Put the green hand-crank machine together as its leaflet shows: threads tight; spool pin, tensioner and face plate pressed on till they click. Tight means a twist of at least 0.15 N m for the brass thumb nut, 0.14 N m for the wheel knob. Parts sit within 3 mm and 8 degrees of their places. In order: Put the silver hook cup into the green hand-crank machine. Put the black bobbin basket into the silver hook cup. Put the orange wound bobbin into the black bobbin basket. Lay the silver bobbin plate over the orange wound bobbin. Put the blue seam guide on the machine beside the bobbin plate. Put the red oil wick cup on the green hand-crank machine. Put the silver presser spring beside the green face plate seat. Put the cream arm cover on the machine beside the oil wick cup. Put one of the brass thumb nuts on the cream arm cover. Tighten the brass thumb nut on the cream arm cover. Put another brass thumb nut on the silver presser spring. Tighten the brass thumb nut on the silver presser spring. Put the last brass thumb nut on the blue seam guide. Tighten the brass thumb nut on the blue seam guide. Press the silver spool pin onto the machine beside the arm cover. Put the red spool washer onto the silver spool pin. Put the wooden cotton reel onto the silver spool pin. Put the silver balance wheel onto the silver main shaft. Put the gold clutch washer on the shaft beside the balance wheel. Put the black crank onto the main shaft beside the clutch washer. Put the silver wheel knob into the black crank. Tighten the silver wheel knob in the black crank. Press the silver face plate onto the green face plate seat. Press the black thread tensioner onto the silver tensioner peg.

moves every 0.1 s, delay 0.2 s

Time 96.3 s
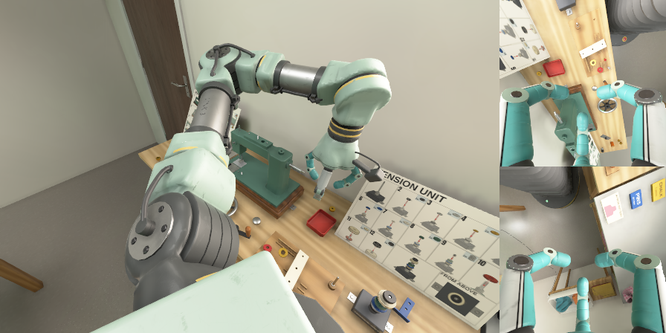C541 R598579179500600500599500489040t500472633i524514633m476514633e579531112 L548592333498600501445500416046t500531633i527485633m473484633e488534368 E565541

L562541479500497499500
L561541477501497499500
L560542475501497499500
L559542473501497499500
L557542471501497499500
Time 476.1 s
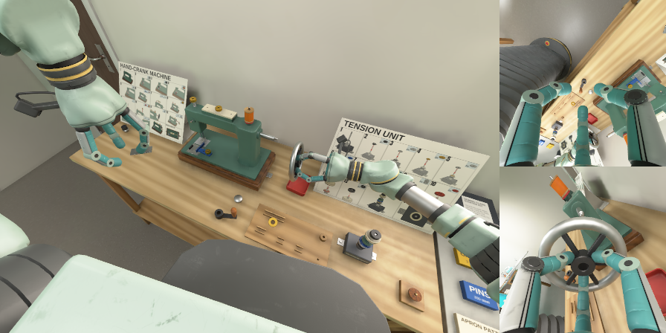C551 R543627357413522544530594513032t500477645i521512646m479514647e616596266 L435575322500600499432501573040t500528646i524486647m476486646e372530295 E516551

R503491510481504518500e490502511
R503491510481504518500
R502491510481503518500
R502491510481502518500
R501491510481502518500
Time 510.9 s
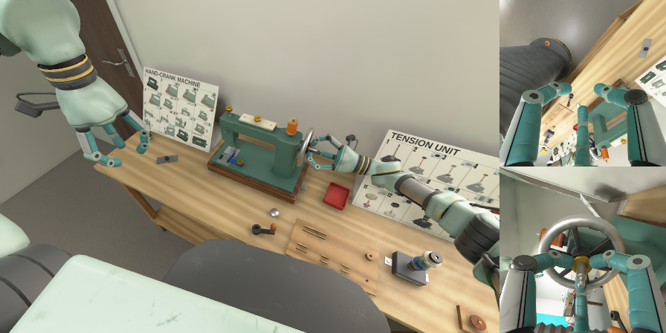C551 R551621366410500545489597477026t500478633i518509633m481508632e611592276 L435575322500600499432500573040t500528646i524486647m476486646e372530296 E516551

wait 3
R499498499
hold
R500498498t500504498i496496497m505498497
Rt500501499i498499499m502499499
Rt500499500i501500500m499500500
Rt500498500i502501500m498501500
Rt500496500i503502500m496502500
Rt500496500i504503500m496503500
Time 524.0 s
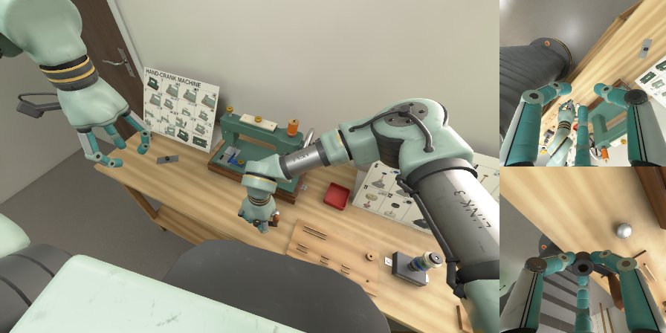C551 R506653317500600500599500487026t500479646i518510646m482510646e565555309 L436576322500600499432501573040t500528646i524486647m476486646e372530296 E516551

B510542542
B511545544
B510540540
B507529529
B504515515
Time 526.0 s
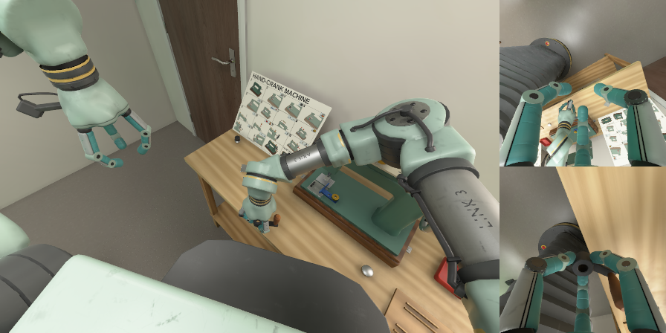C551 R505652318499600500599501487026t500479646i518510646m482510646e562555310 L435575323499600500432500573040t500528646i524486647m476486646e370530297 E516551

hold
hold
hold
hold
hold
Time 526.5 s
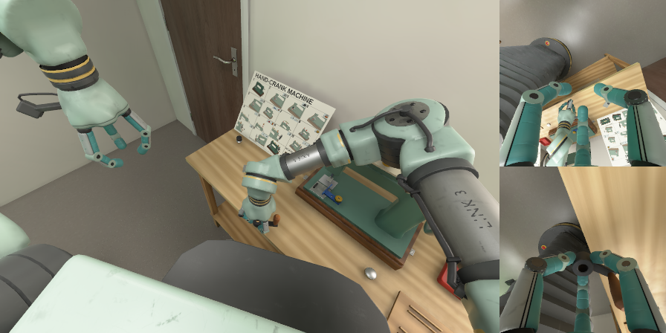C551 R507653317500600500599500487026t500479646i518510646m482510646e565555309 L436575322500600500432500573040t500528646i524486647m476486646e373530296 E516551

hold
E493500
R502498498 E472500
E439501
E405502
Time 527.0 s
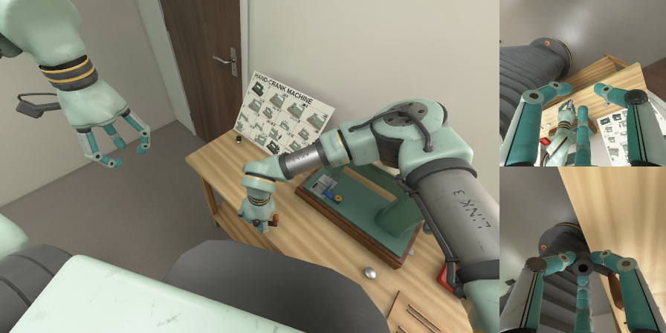C551 R506653317500600500599500487026t500479646i518510646m482510646e565555309 L435576322500600499431501573040t500528646i524486647m476486646e373530295 E516551

E382502
E375503
E386502
E414502
hold
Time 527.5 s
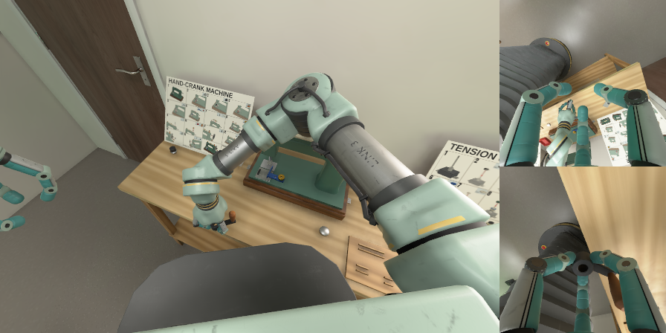C552 R467652311500600500595500532026t500479646i518510646m482510646e523555330 L401575285500600500406501535040t500528646i524486647m476486646e357530233 E489551

hold
hold
Ri481490490m518489490
hold
hold
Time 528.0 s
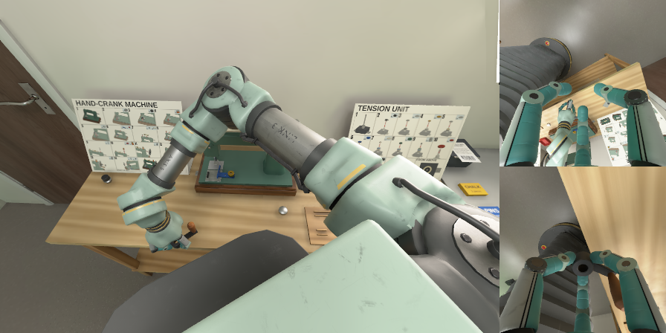C552 R445652299500600500581500559026t500479646i518510646m482510646e493555333 L390575254501600500400501506040t500528646i524486647m476486646e362530191 E472551

hold
R507495503
R514490508
R528481518500501503500
R540472526500502505500
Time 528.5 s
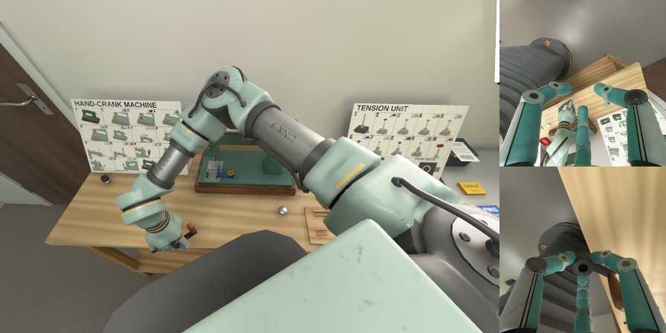C552 R445652299500600500581500559026t500479646i518511646m481510646e493555333 L390575254501600500400501506040t500528646i524486647m476486646e362530191 E472551

R550465532500505511500
R556461535500507515500
R559459535499509519500
R559457534499509521500
R559456532498509523500
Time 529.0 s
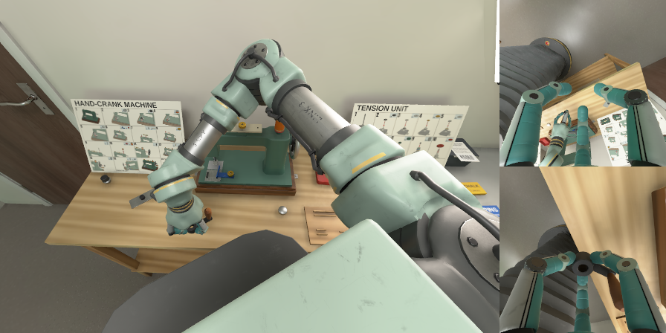C552 R459642308491600501583507556026t500479646i518511646m481510646e512546344 L390575254501600500400501506040t500528646i524486647m476486646e363530191 E472551

R558455531498509523500
R559455529497509523500e632494486
R559455529497509523500e633496470
R560456528496509523500
R561456527495509523500e629513438
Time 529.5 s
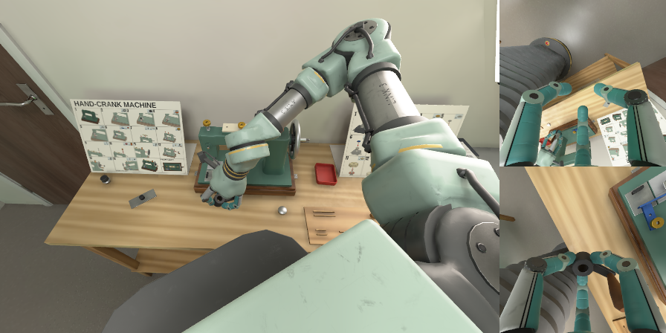C552 R480626321462592501583534545026t500479646i518511646m481510646e560541348 L389575254501600500400501506040t500528646i524486647m476486646e362530190 E472551

R561457525495509523500e620525425
R562457524494508524500i482488490m519490490e606533414
R564460524494508524500
R566462524494507524500
R567466525494507524500
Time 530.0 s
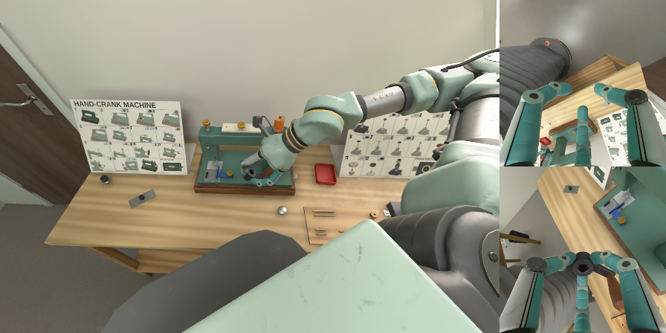C552 R503609332436577502573560533026t500479646i518511646m481510646e609546324 L389575254501600500400501506040t500528646i524486647m476486646e361530191 E472551

R568469525493506524500e537533427
R568474528493505524500
R567479530493504525500
R566486534493504525500
R565493538492503525500
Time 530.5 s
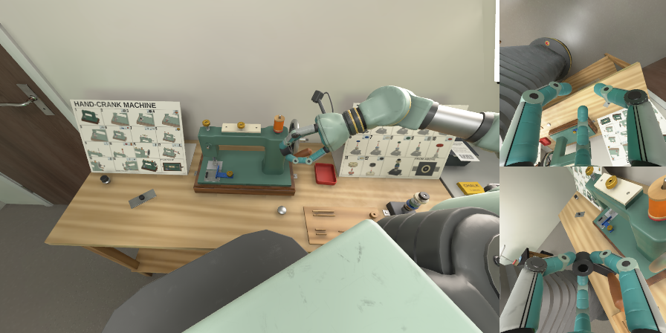C552 R528596342416554504553582520026t500479646i518510646m482511646e630559292 L389575254500600500400500506040t500528646i524486647m476486646e361530191 E472551

R562501543492503524500
R558507547491502524500e488486535
R552512549492502522500e479475555
R546514549493503520500e468469570
R536513543495503517500e461477569
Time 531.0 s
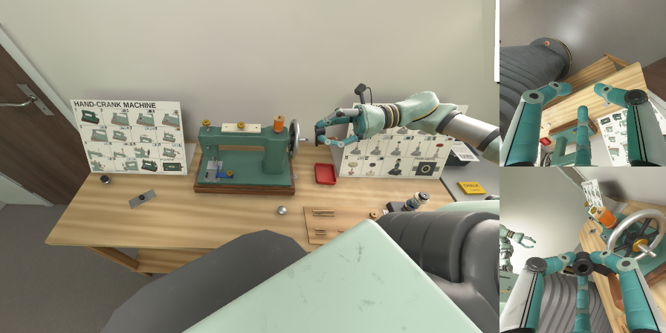C552 R553593357403524503524597508026t500479646i518510646m482511646e630564289 L389575254500600500400500506040t500528646i524486647m476486646e361530191 E472551

R526510534497503513500e462491559
R515507522e472502540
Re483504523
R502501502500500502500
hold
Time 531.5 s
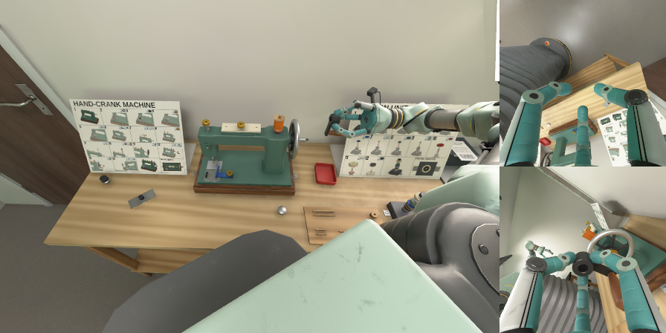C552 R568598372400502504502600500026t500479646i519510646m482511646e619556312 L389575254500600500400500506040t500528646i524486647m476486646e361530190 E472551

R499499498
hold
hold
Ri481490490
Re500503499
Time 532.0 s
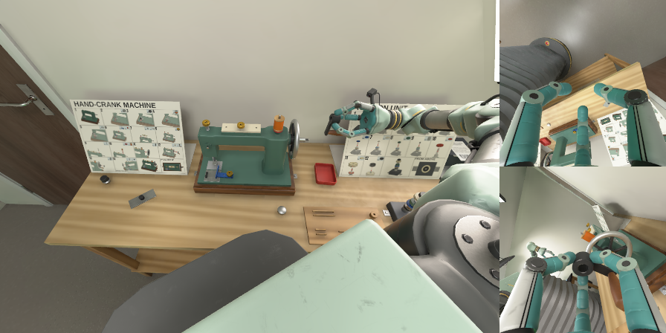C552 R568598373400500505500600500026t500479646i519510646m482511646e617557314 L389575254500600500400500506040t500528646i524486647m476486646e361530191 E472551

hold
Re502507497
hold
Re501507496
hold
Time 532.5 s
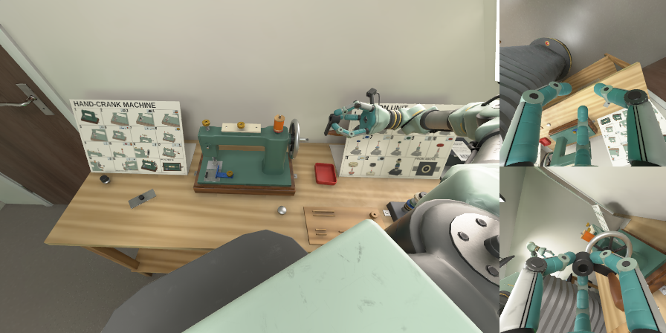C552 R568598373400500504500600500026t500479646i518511646m482511646e618557314 L389575254500600500400500506040t500528646i524486647m476486646e361530191 E472551

Re501507496
hold
hold
Re500506498
hold
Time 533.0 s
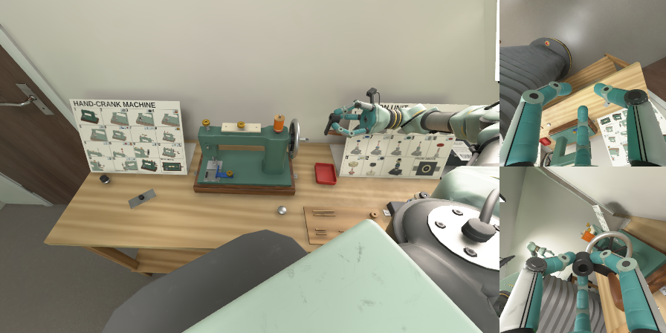C552 R568598373400500504500600500026t500479646i518511646m482511646e619559312 L389575254500600500400500506040t500528646i524486647m476486646e361530191 E472551

Re500507498
hold
Re501508496
hold
hold
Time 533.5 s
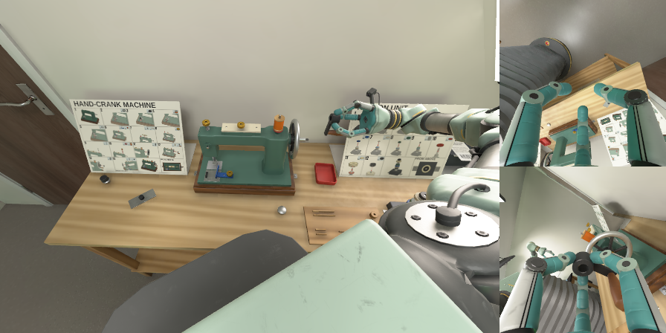C552 R568599373400500504500600500026t500479646i518511646m482511646e619561311 L389575254500600500400500506040t500528646i524486647m476486646e361530191 E472551

Re501507497
hold
hold
hold
hold
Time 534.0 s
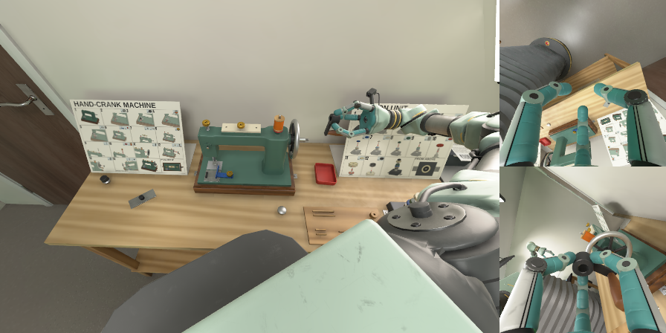C552 R568599373400500504500600500026t500479646i518511646m482511646e620563310 L389575254500600500400500506040t500528646i524486647m476486646e361530191 E472551

hold
hold
R502505500
R504514501
R506530502
R506544502
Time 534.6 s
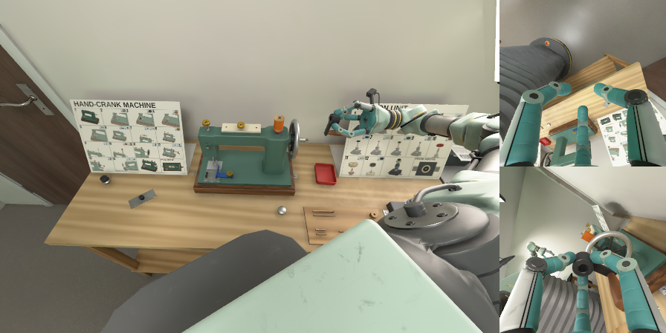C552 R568599373400500504500600500026t500479646i518511646m482511646e620564309 L389575254500600500400500506040t500528646i524486647m476486646e361530191 E472551

R499552499
R492550496
R485537495t500514494m518488490
R483523495
R485510497
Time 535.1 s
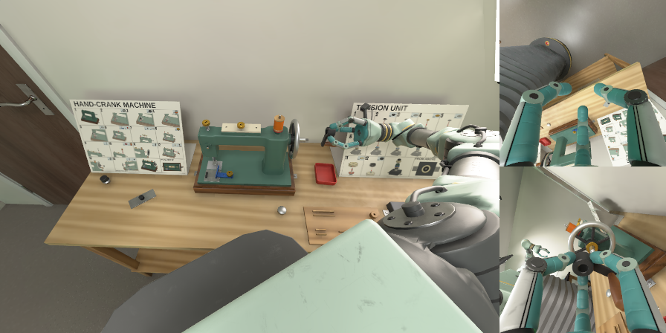C552 R569615374400500504500600500026t500479646i518511646m482511646e614577313 L389575254500600500400500506040t500528646i524486647m476486646e361530191 E472551

R490503498
hold
hold
hold
hold
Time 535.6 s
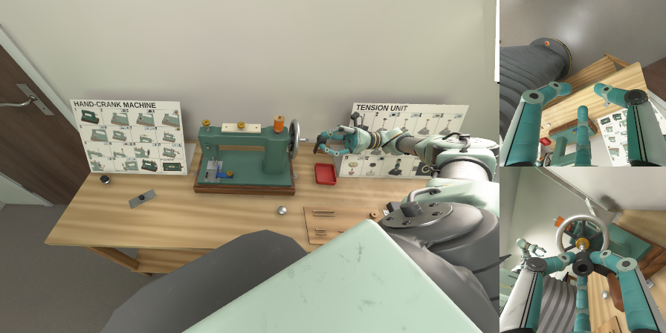C552 R564621373400500504500600500026t500479646i518511646m481510646e612581314 L389575254500600500400500506040t500528646i524486647m476486646e361530191 E472551

hold
hold
Rm519490490
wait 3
R499498498
hold
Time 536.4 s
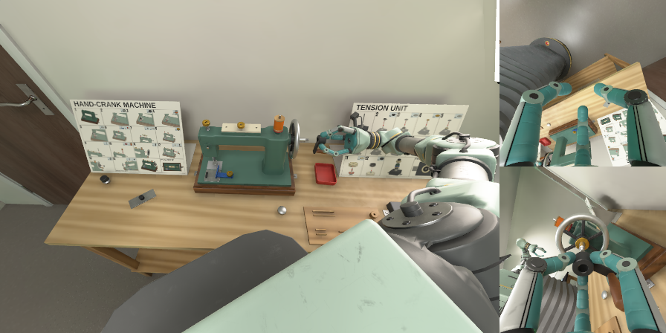C552 R564621373400500504500600500026t500479646i518511646m482511646e612581314 L389575254500600500400500506040t500528646i524486647m476486646e361530191 E472551

R499497498
hold
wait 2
R499498498
R497498498
R495498498499500500500
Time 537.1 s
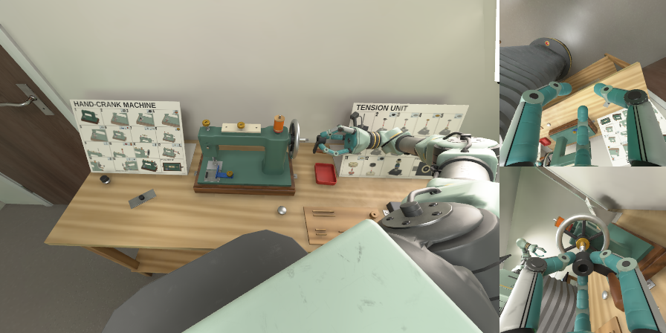C552 R564621373400500504500600500026t500479646i518511646m482511646e612580314 L389575254500600500400500506040t500528646i524486647m476486646e361530191 E472551

R494498498
R493498498
R492498498499501500500
R492498498
R492498498
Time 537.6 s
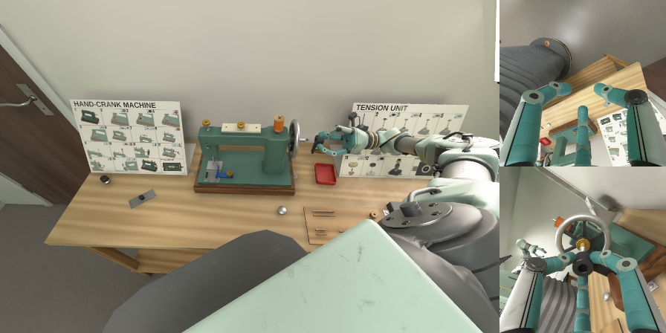C552 R562621373400500504500600499026t500479646i518511646m482511646e612580314 L389575254500600500400500506040t500528646i524486647m476486646e361530191 E472551

R492498498
R491498498
R491498499499500500500
R492498499
R492498499
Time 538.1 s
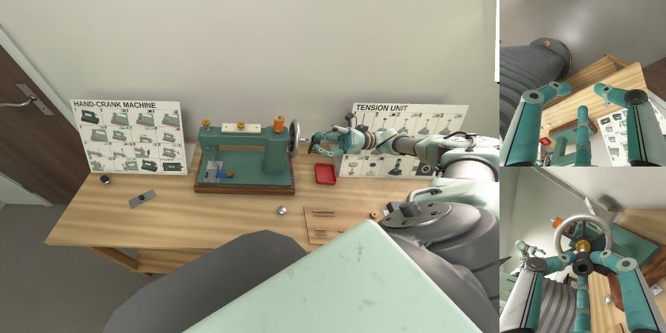C552 R559621373400500505500600498026t500479646i518511646m482511646e613579313 L389575254500600500400500506040t500528646i524486647m476486646e361530191 E472551

R492498498
R492498498
R492498498
R492498499
R492498499500501500500
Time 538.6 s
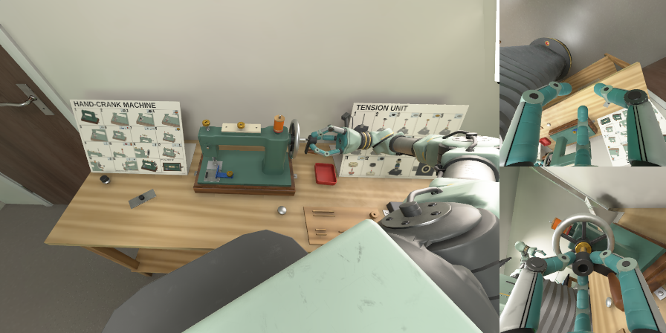C552 R556621373400500505500600497026t500479646i518511646m482511646e613579313 L389575254500600500400500506040t500528646i524486647m476486646e361530191 E472551

R491498499
R492498499
R492498499
R493498499
hold
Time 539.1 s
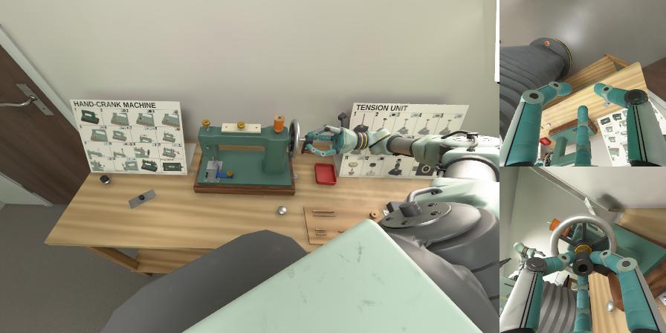C552 R553621373400500506500600497026t500479646i518511646m482511646e613579313 L389575254500600500400500506040t500528646i524486647m476486646e361530191 E472551

hold
hold
hold
R496498498
R492498499
R488498499
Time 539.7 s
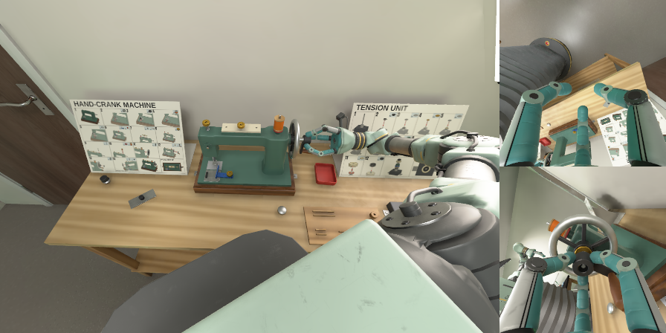C552 R551621373400500506500600497026t500479646i518511646m482511646e613579313 L389575254500600500400500506040t500528646i524486647m476486646e361530191 E472551

R487498499
R488498499
R492498498
R495498498
hold
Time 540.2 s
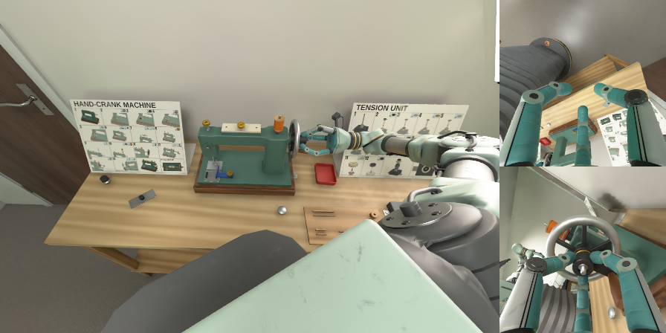C552 R547621374400500506500600497026t500479646i518511646m482511646e613579313 L389575254500600500400500506040t500528646i524486647m476486646e361530191 E472551

hold
hold
R499498498
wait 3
Rt500512495i484490492m516490492
Rt500505498i493496497m507496497
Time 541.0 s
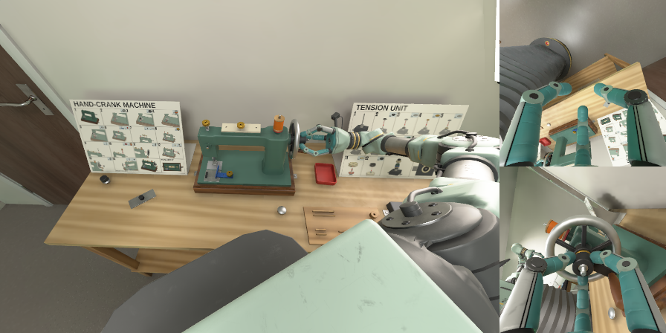C552 R547621374400500506500600497026t500479646i518511646m482511646e613579313 L389575254500600500400500506040t500528646i524486647m476486646e361530191 E472551

Rt500499500i500501500m499500500
Rt500498500i501501500m498501500
Rt500497500i502501500m498501500
Rt500496500i503501500m497502500
Rt500497500
hold
Ri501501500
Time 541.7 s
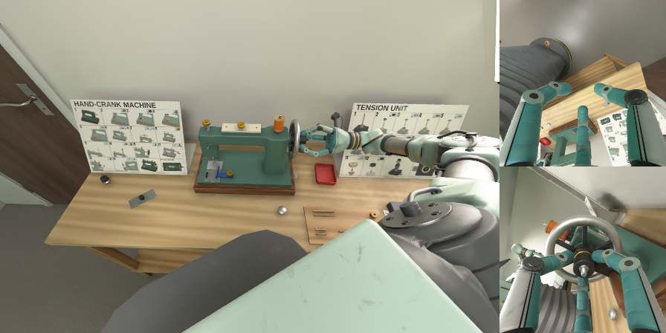C552 R547620374400500506500600497035t500475646i522513647m478513647e613579313 L389575254500600500400500506040t500528646i524486647m476486646e361530191 E472551

R502499499t500499500
R504499499t500498500i501501500m499500500
R514499498
R525499498
R538498497
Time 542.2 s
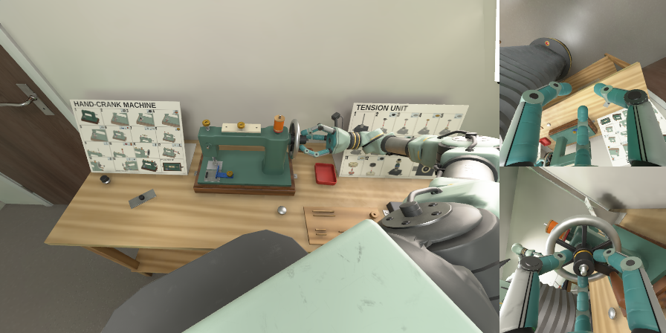C552 R548621374400500506500600497038t500473646i524514647m477514647e613579313 L389575254500600500400500506040t500528646i524486647m476486646e361530191 E472551

R547498497
R546498497
R539498498499500500500
R526499498
hold
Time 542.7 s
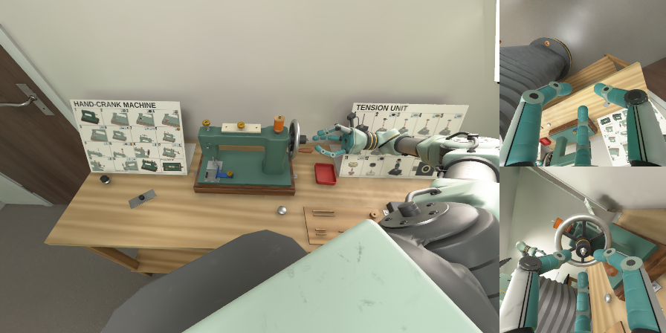C552 R563621373400500506500600497039t500472646i524514647m476514647e614579312 L389575254500600500400500506040t500528646i524486647m476486646e361530191 E472551

hold
hold
hold
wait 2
R500498499 B499498498
B495488490
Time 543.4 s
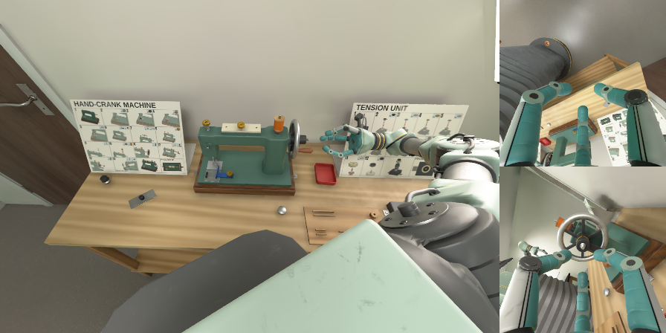C552 R568621373400500506500600496039t500472646i524514647m476514647e613580313 L389575254500600500400500506040t500528646i524486647m476486646e361530191 E472551

B488474478
B481461466
B476453459
B475451458
B478456463
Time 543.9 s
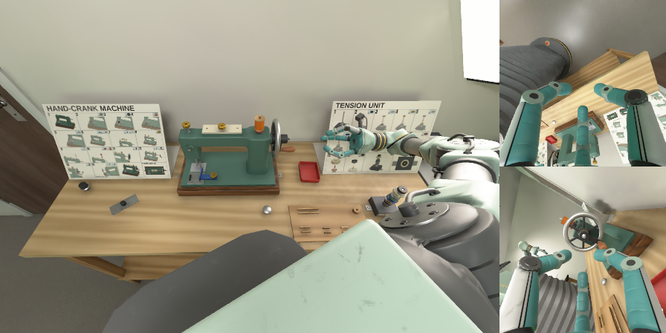C552 R570620373400501506501600496039t500472646i524514647m476514647e612580314 L391576254501600500400501506040t500528646i524486647m476486646e362530189 E472551

B484467472
B491482484
B496491491
B496486488
B493472477
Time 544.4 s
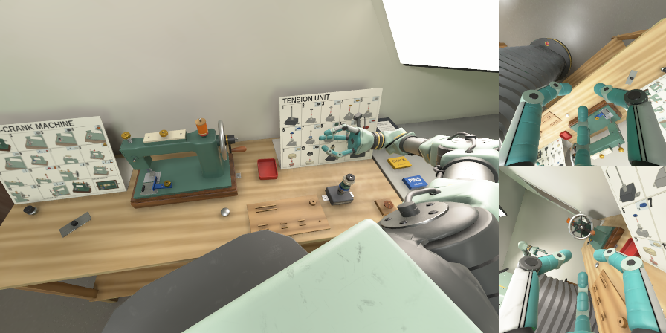C552 R565621373400500506499600496039t500472646i524514647m476514647e609580313 L387574254500600500400500506040t500528646i524486647m476486646e357531189 E472551

B488459467
R516505502500500502500 B485452461
R514504501 B485451461
B487456465
B490466473
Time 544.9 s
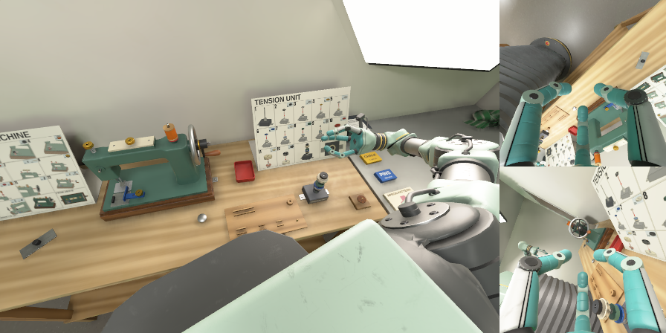C552 R569621373400500506500600496039t500472646i524514647m476514647e609581313 L391575254500600499400500506040t500528646i524486647m476486646e360529188 E472551

B494481484
hold
hold
hold
hold
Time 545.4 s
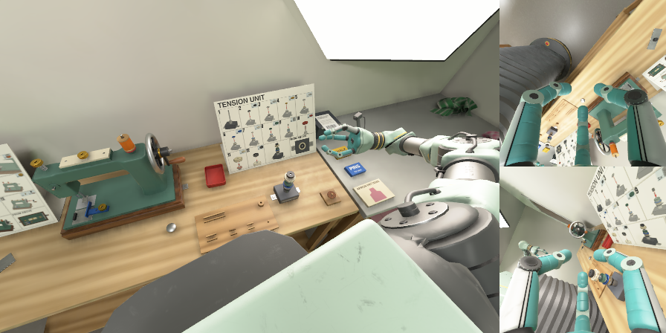C552 R566620373400500506500600496039t500472646i524514647m476514647e612579312 L387575253501600500400501506040t500528646i524486647m476486646e360531190 E472551

hold
hold
hold
hold
hold
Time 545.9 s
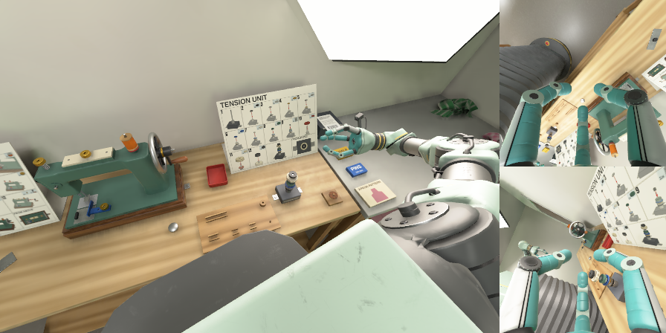C552 R567621373400500506499600496039t500472646i524514647m476514647e612580312 L389575254500600500400500506040t500528646i524486647m476486646e360530190 E472551

hold
hold
hold
hold
E507499
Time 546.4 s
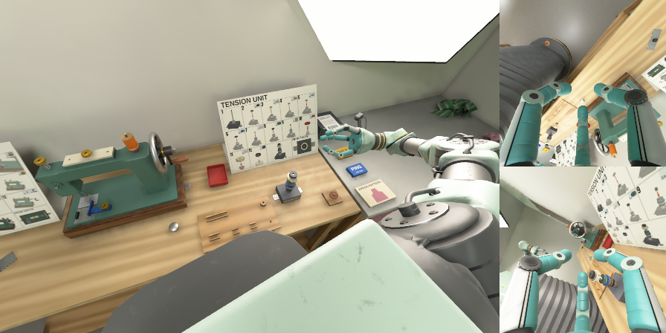C552 R568621373400500506500600496039t500472646i524514647m476514647e613581313 L389575254501600500400501506040t500528646i524486647m476486646e362530191 E472551

E531497
E564495
E599493
E622491
E630490
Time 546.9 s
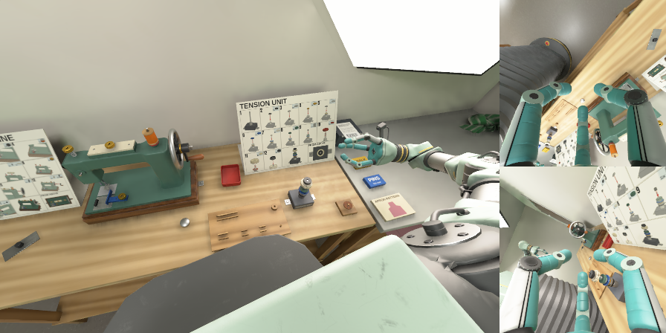C551 R588621361402500521499600496039t500472646i524514647m476514647e624581295 L394575270500600500402500521040t500528646i524486647m476486646e357530211 E481551

E620491
E594493
E558495
hold
hold
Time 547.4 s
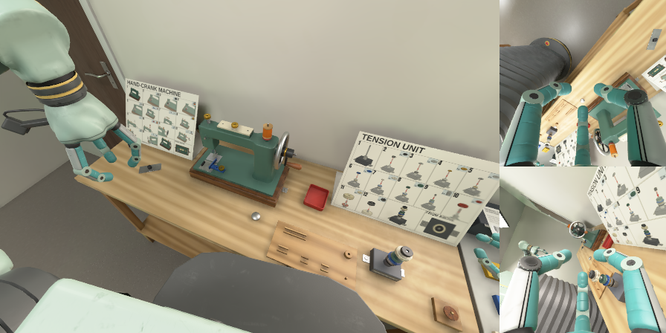C549 R646622286431500573497600498039t500472646i524514647m476514647e638582212 L435576322500600499431500573040t500528646i524486647m476486646e371531295 E515548

hold
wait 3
R497498504500500497500t500498500i502501500m498501500
R494498510501500494500
R488497521502499488500m498501500
R482496531503499483500
